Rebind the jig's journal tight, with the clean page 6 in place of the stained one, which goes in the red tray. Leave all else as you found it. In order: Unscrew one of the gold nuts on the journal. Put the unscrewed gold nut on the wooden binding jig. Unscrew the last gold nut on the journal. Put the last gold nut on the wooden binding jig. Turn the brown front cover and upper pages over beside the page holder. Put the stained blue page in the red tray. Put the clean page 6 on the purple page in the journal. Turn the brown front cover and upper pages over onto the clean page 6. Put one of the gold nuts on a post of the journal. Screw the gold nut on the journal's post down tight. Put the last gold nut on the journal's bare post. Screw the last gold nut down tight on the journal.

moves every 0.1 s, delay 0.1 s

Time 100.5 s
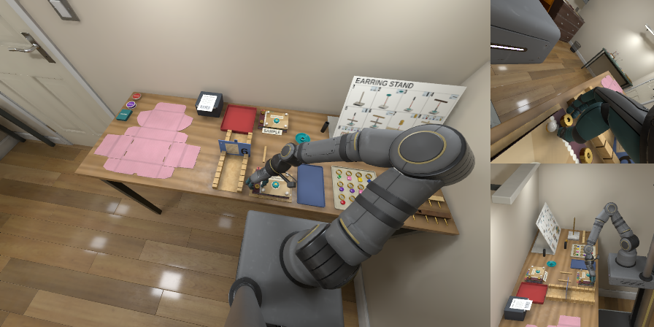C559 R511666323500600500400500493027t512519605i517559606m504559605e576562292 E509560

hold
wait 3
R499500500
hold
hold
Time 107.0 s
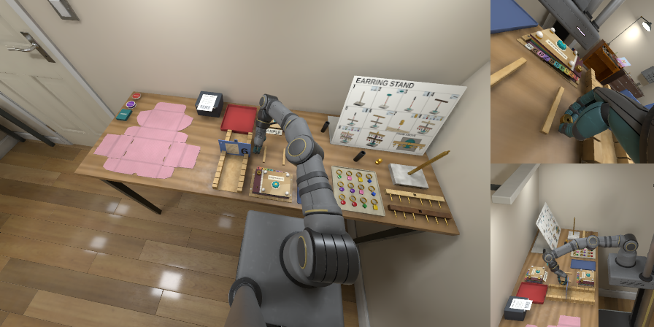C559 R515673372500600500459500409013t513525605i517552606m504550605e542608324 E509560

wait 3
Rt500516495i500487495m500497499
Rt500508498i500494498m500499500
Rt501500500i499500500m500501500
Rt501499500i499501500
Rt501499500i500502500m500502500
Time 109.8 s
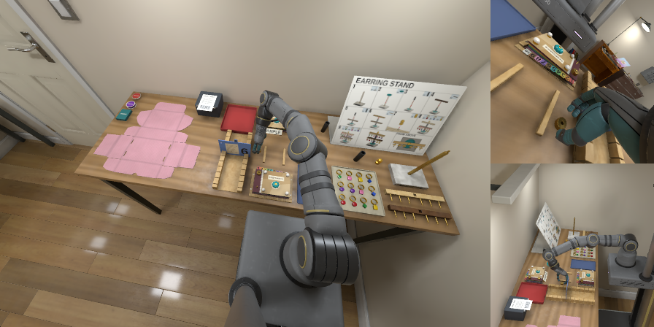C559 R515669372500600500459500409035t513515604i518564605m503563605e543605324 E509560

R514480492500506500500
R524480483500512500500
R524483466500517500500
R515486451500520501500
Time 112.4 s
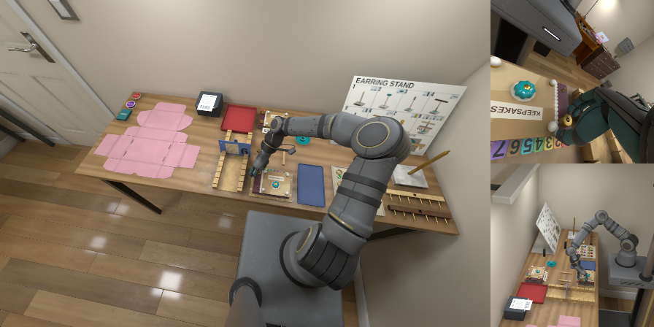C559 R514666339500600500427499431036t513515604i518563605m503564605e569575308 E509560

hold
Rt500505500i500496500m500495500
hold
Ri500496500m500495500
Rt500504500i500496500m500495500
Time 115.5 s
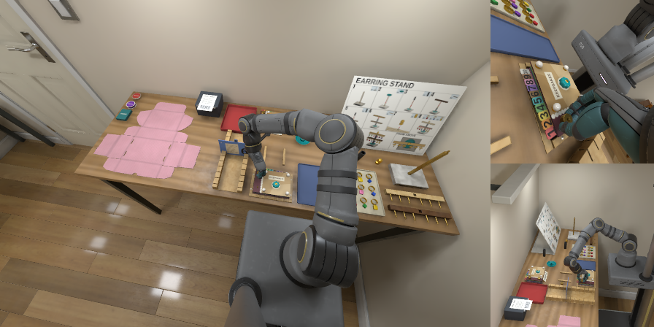C559 R514666339500600500538500407012t515526604i517553605m503549605e552581318 E509560

R500500500500457500500t497519493i500487495m501494497
R500500500500472500500t497515495i499490497m501495498
Rt499517494i499489496m501493497
Rt500519493i499487496m501492497
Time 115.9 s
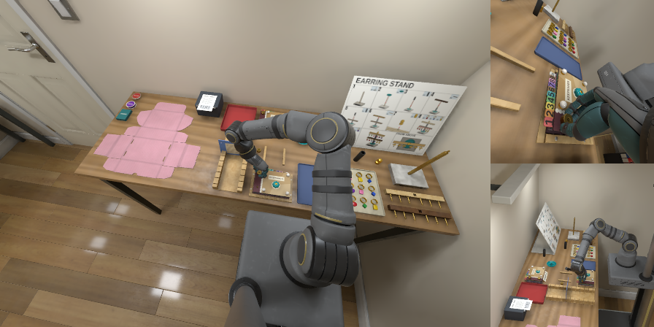C559 R514666339500600500580500440013t512526604i518553605m503550605e547579317 E509560

Rt500521492i499486495
hold
Rt500518494i499488496
R500500500500503500500t500508498i500495499m500497499
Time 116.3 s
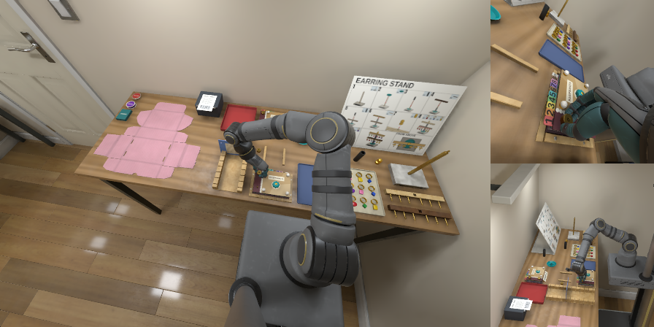C559 R514666339500600500581500441012t512526604i518553605m504551606e547579317 E509560

R500500500500507500500t500499500i500501500m500501500e504504502
R501500500500525500500t500499500i500501500
R501500500500546501500t500498500i500502500m500502500
R501501500500564501500t500498500i500502500m500502500
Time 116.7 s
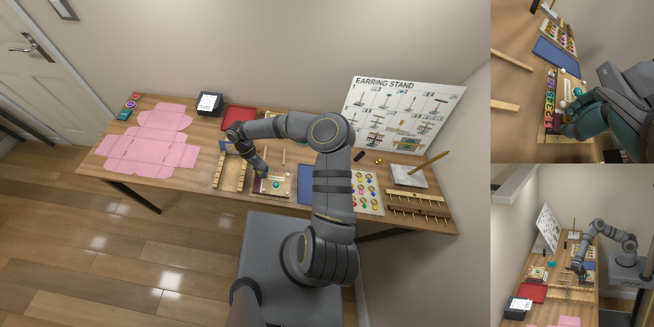C559 R514666339500600500564500423017t512524605i519555606m503552606e550580318 E509560

R501500501500572500500t501496500i500504500m500505500
R501500500500574500500t501494500i499507500m500508500
R501500500500574500500t501494500i499507500m500509500
R501500500500574500500t501497500i499506500
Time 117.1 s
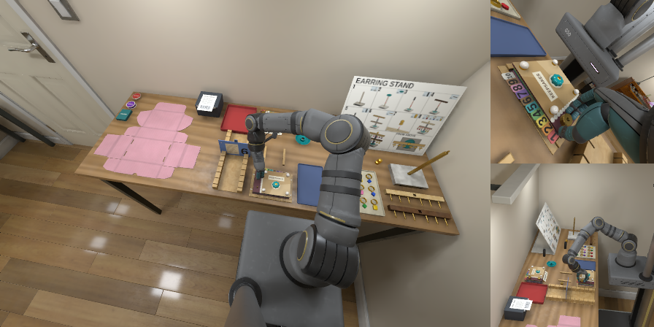C559 R514667339500600500495500400026t512520605i518559605m503558605e557581317 E509560

R501500500500573501500t501500500
R501500501500555501500t500501500m500502500
R501500500500531501500
Rt500501500i499500500m500498500
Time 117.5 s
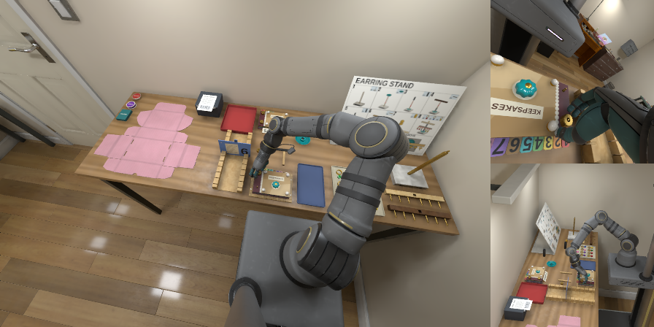C559 R514667339500600500425500434032t513519605i518563605m503563605e570574308 E509560

Rm500499500
Rt500504499i500498499
Rt501512497i500492499m500497499
Rt502520494i500487497m500494498
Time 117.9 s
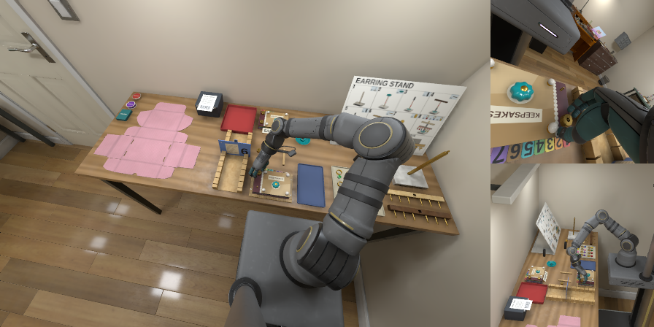C559 R514667339500600500424500435026t513523604i517561605m504561605e570574308 E509560

Rt501513497i500491499m500495499
Rt500508498i500496499m500498499
R499499499500490500500
R499499499500467500500t501510497i500494499m500498500
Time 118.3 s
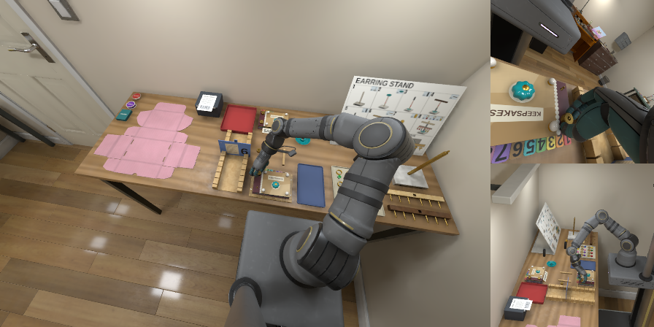C559 R514667339500600500424500435016t513527603i517556604m504557604e570574308 E509560

R499500500500444500500t501511497
R499500500500429500500
R500500499500424499500t501512497i500493498m500498500
R500500499500423499500m500498500
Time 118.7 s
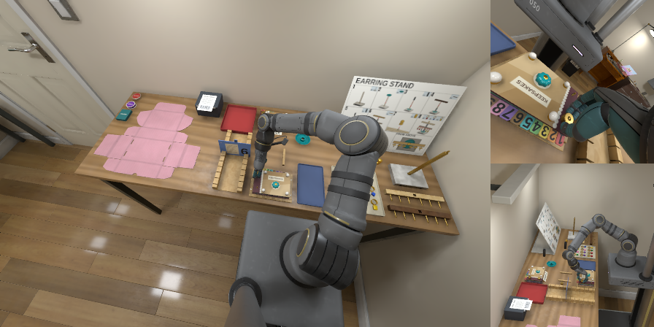C559 R514667339499600500475500403015t513528603i517556605m504555604e563579314 E509560

R500500499500423499500
R501499499500423499500
R501499499500432499500t501512496
R501499499500455499500
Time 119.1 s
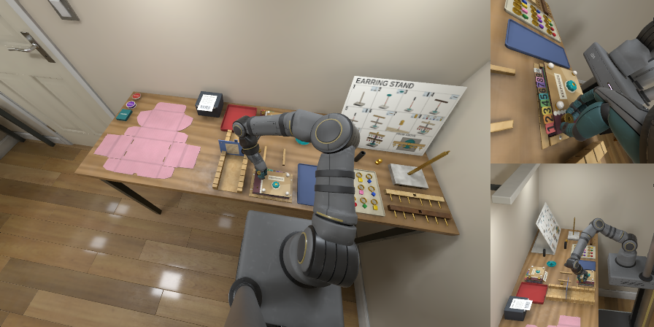C559 R514667339500600500560501420014t513527604i517555604m503554604e551581318 E509560

R501500500
hold
R502500500500498500500
Re502503501
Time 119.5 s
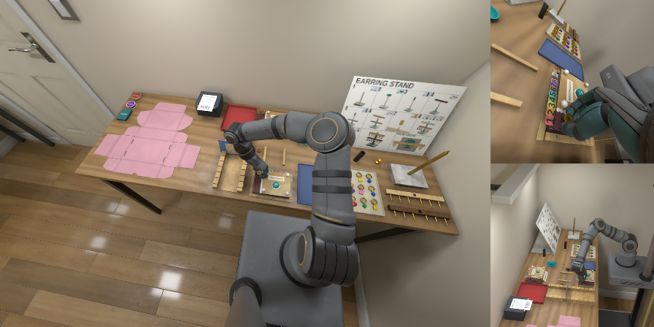C559 R514667339500600500580500440014t513528604i518555604m503554604e548579317 E509560

hold
hold
hold
R501500500
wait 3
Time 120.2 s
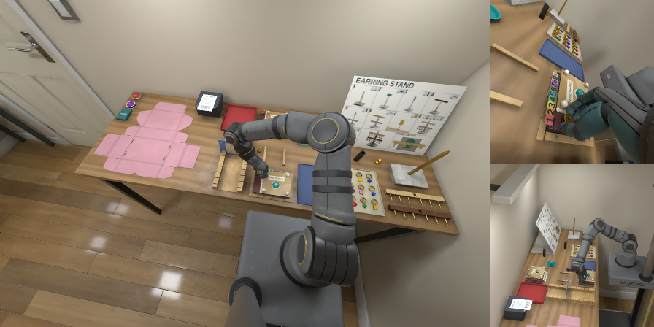C559 R514666339500600500580500440014t513528604i518555604m503554604e548579317 E509560

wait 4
R501500500500503500500t502510497i500494499
R502500500500509500500t501504499i500498500m500499500
R502500500500529500500t500499500i500501500m500501500
R502500500500550500500t500499500
R502500500500567500500t500498500i500502500m500502500
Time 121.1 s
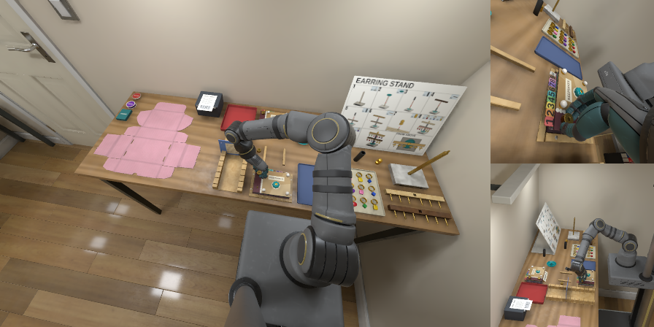C559 R514666339500600501568500427017t513526604i518556605m503555604e550580318 E509560

R501499500500573500500t501498500i500503500m500503500
R501499500500574501500m500502500
R501499500500574501500
R501499500500574501500
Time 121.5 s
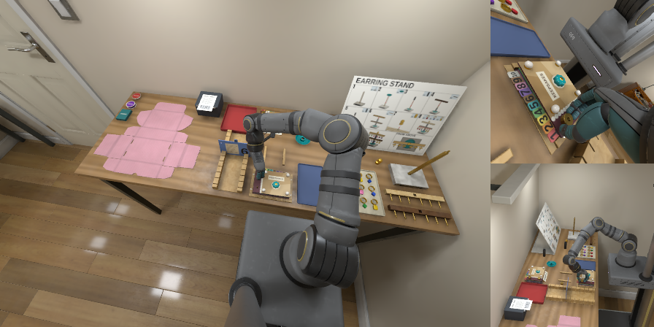C559 R514666339501600501502501400021t513524604i518558605m503557604e557580316 E509560

R501499500500571501500t500498500
R501500500499551501500m500501500
Rt500498500i500499500
Rt500498500
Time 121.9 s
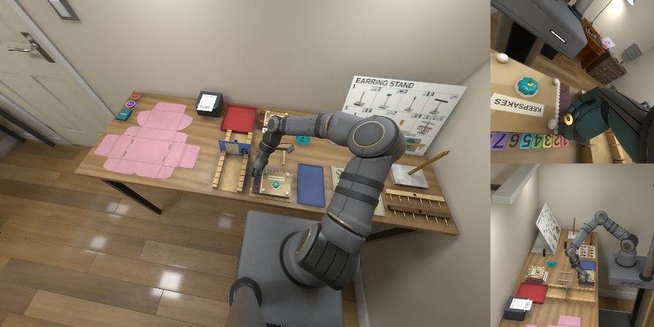C559 R514666339501600500429501430023t513523604i518559605m503558604e569575309 E509560

R500499500500501500500t500498501m500501501
Rt499497501
hold
Rt500503500i500499501m500498500
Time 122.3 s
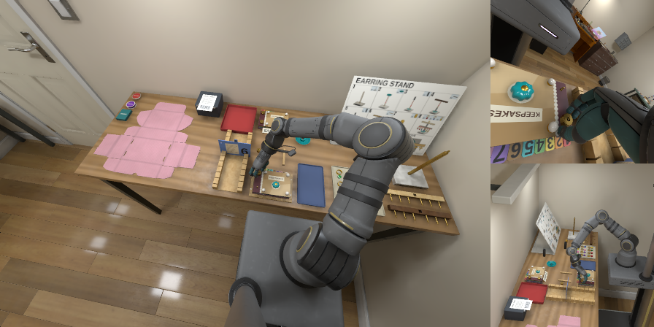C559 R514666339500600500424500435026t513520605i518558605m503559605e570574308 E509560

Rt500506500i500497501m500495500
Rt500506500m500495500
Rt500505500i500494500m500495500
Rt500501500i500493500m500495500
Ri500497500m500495500
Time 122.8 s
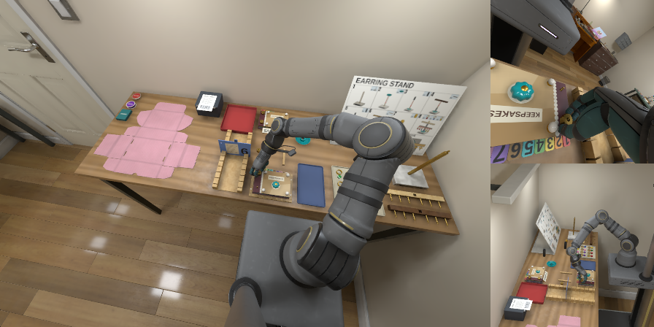C559 R514666339500600500424500435017t513524605i518555606m503554605e570574308 E509560

Ri500499499m500495500
R501501501t500503499i500495499m500499500
Rt501509498i500492498m500498499
Rt501514496i499489497m500497498
R501500501500496500500t501517494i499486495m500495497
R501500500500475500500t501516495
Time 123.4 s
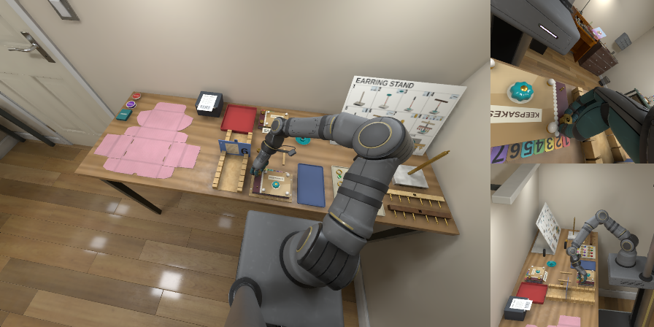C559 R514666339500600500424500435013t513525605i518553606m503550605e570574308 E509560

R500500500500451500500
R500500500500432500500i499487496
R500500500500426500500
R500500500500424500500
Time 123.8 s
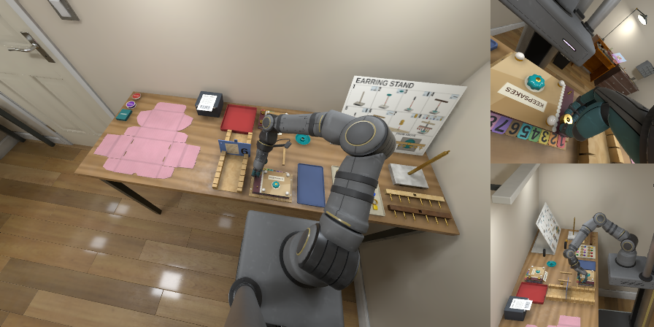C559 R514666339500600500470500405013t513526605i518553606m503550605e561580315 E509560

R500500500500424500500
R501500501500424500500
R500500501501428500500
R500500501501448500500
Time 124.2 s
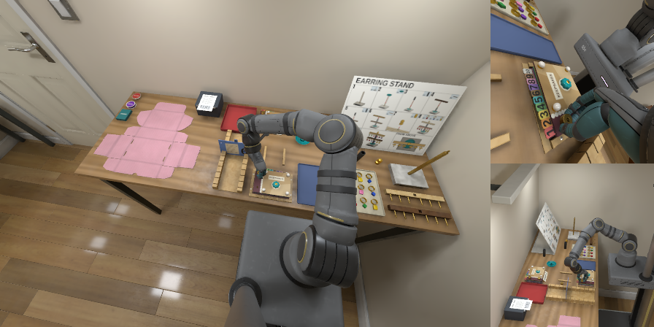C559 R514666339500600499555500417013t513526605i518553606m503550605e550580318 E509560

hold
R500500500500491500500
hold
hold
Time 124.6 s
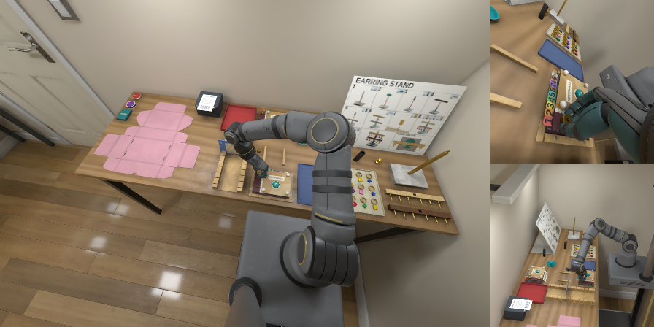C559 R514666339500600500580500440013t513526605i518553606m503550605e548579317 E509560

R500500500500503500500t501512497i499490497m501497499
R500500500500510500500t500504499i500497499m500499500
R501500500500530500500t500499500i500501500m500501500e510508503
R501500500500551500500t500499500i500501500
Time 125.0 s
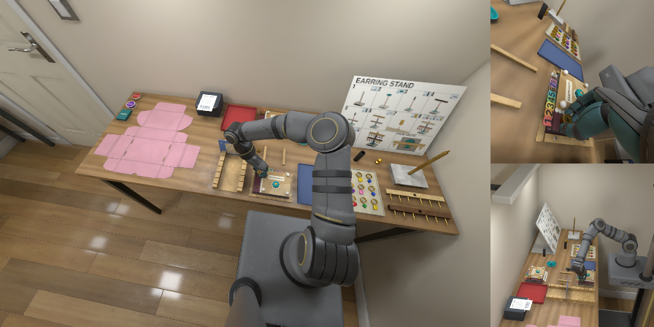C559 R514666339501600500577500436014t513525605i518553606m503551605e548579318 E509560

R501500500500566501500t500498500i500502500m500502500
R501500500500572500500t501498500i500502500m500502500
R501500500500574500500t501495500i500507500m500506500
R501500500500574500500t501494500i499508500m500507500
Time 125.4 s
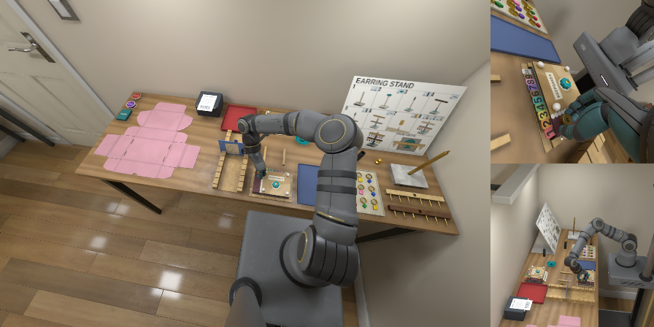C559 R514666339501600500513500401019t513522605i518555606m503553605e558581317 E509560

R501500501500574501500t500497500i499507499
R501500500500570501500
R501500500500550501500t500501500
R501500500500526500500i500499500
